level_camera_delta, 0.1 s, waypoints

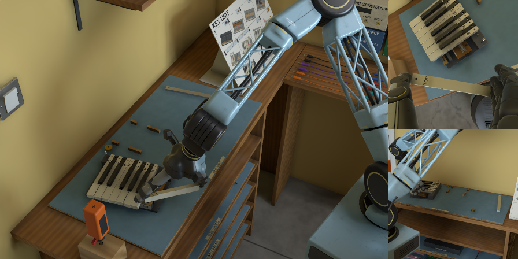R -71 1098 989, -35 92 17, 78 18 60, 152, tips 0 -101 171, 30 96 175, 0 93 176, -30 98 174. Camera 1223, 0 67 75, 100 0 0

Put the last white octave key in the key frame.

R491501512480546485500t500503502i500500500m500501500r500495503
